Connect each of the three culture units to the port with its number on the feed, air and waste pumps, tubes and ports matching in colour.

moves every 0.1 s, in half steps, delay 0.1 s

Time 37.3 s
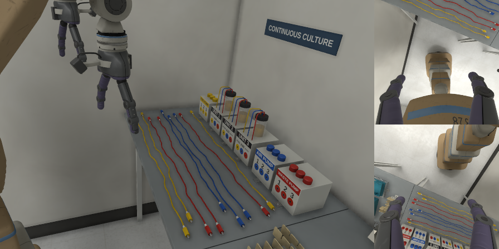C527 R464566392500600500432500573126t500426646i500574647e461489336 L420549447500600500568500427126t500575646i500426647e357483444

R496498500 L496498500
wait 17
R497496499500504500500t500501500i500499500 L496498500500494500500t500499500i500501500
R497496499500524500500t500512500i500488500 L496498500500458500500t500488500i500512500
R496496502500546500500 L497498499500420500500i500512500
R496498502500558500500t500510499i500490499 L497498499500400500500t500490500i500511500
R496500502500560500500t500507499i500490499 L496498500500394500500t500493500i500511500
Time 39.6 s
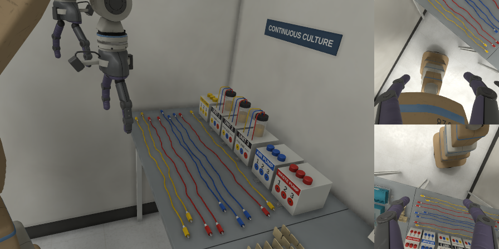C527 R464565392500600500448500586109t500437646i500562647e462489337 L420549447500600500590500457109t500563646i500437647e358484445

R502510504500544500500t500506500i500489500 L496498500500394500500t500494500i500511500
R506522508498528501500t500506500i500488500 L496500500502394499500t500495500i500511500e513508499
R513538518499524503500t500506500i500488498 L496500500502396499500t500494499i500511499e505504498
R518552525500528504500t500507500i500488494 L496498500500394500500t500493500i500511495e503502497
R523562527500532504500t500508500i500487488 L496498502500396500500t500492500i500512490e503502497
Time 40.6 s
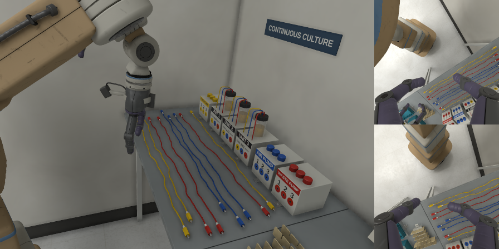C527 R473590402493600500512500599050t500460640i500527631e473503348 L421549447500600501514499599051t500540641i500472631e361485445

R523566527502536505500t500510492i500495500 L496498500500396500500t500490491i500505500e502502499
R522564525502534505500t500507496 L495500502500398500500t500492495i500504500
R518548520503528503500t500505499 L484508514500428500500t500495499e495500522
R513534514503520501500t500505500 L473520528499458498500t500495500e484498551
R502516510502510499500t500504500 L455534551499472498500t500494500e471498581
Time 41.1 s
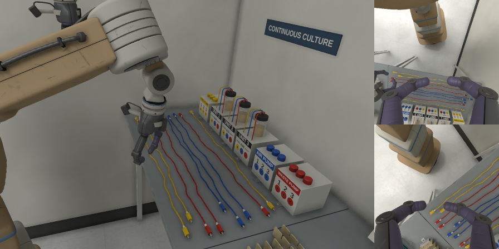C527 R479605408488599504539501592030t500474630i500520631e478515354 L419550449499600501441499581030t500527630i500480631e361485446

Rt500506498i500495498 L443546568500468500500t500495499i500503499e462504596
Rt500503500i500499500 L434554578500462500500t500493497i500509496e456510601
Rt500503498i500493497 L434556578500460500500t500500499i500502499e455518595
Rt500500501i500502501 L436554577500462500500t500500501i500497501
L435556580500460500500
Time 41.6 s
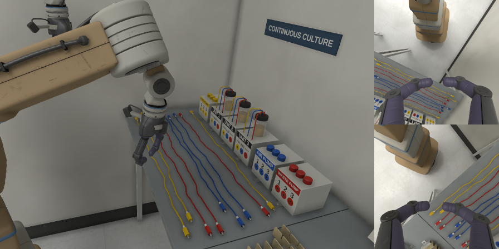C527 R479607409489599505542500591020t500480629i500516629e479517355 L405563466500600500419500559019t500520629i500485629e349487470

L435556580500460500500
R497496499 L433556581500460500500
L435554580501462502500e453534556
L435556580501460502500e452536550
L437556579501460502500e453538546
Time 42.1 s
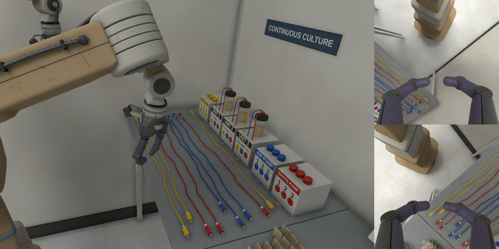C527 R479607409489599505541500591024t500479630i500520631e479517354 L389578487500600499404500528023t500520630i500480630e336495489

L435556580502460499500e450542545
L435554580502462499500e452542539
L435556580502460499500e454550538
L437556579501460502500
L438554576501462502500
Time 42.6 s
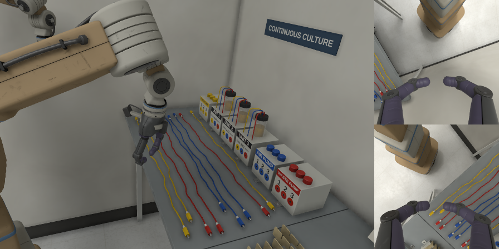C527 R479607409489599505541500591024t500479630i500520631e479517355 L373593508501600499400500492023t500520630i500480630e322506500

L440552575503462501500
L439550574502462499500
L452540559502470499500
L464528542503478501500
L483514521
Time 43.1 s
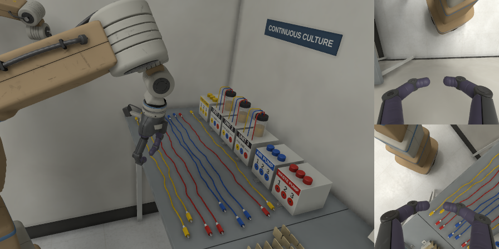C527 R479607410489599505541500591024t500479630i500520631e479517354 L359606525500600499407500463023t500520630i500480630e311518506

hold
L500496496502500499500
hold
hold
hold
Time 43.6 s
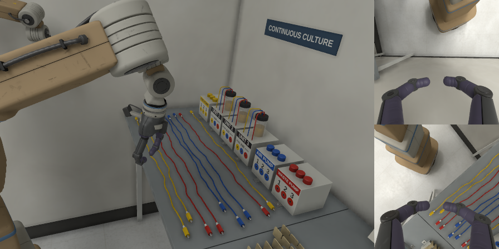C527 R479607410489599505541500591024t500479630i500520631e479517355 L357607527500600500408500460023t500520630i500480630e310519506

hold
R498498496 L500494496
R498496495
L500494496
hold
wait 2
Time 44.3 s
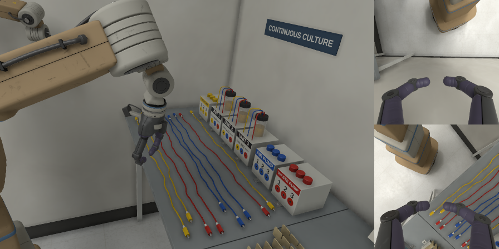C527 R479607409489599505541500591024t500479630i500520631e479516354 L357607527500600500408500460023t500520630i500480630e310519506

R498500496 L498500496
R498510496e507532501 L498510496e503530507
R499526498e515564500 L500524496e500562511
R501542497e517586499 L499540498e499582513
R501550497e514588502 L499550498e503582512
R498554496e512586503 L498554496e504572509
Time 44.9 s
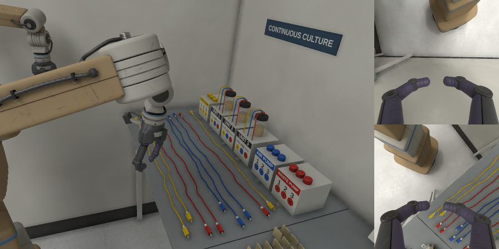C527 R479613409489599505542500591024t500479630i500520631e481527354 L357614527500600500408500460023t500520630i500480630e309529508

R498548496e509576505 L498546496e506556504
R499544498e507568506 L499542498e508546503
R498538496e505560506 L498536496e507540501
R499538498e504558505 L500536496e507540501
R498542496e504558505 L500540496e507544501
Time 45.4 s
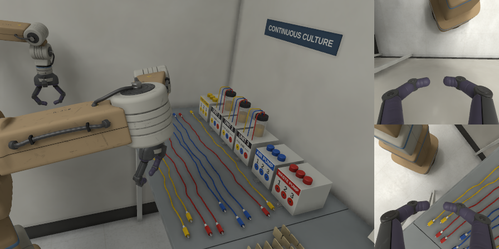C527 R479626409489599505541500591024t500479630i500520631e484546353 L357626527500600500408500460023t500520630i500480630e309544509

R499544498e502552505 L499542498e508546503
R499538498e502546505 L499538498e505544502
R499526498e502538504 L499526498e505538502
R498510496e501522502
Re499504503 L498500496
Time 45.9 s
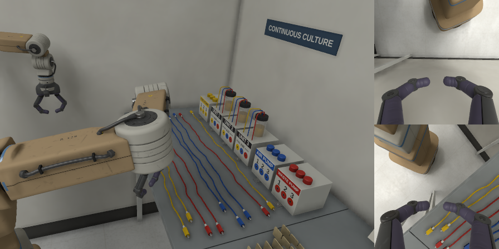C527 R479635409489599505541500591024t500479630i500520631e485558353 L357635527500600500408500460023t500520630i500480630e309555509

hold
hold
hold
hold
B502500499
B506500497
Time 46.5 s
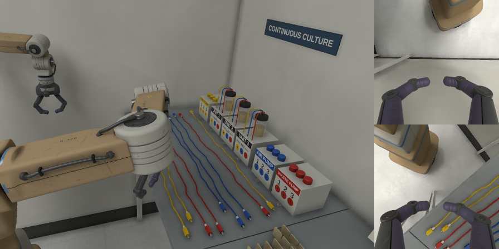C527 R479635409489599505541500591024t500479630i500520631e485559353 L357635527500600500408500460023t500520630i500480630e308556509

B511500494
B515501491
B520501488
B525501486
B529500484
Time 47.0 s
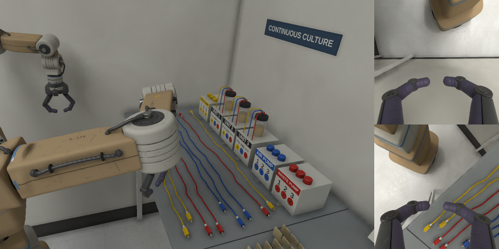C527 R485635411489599505544500590024t500479630i500520631e488559355 L367635532500600500407500463023t500520630i500480630e316556515

B532501482
B537501479
B541501477
B542500477
B544501475
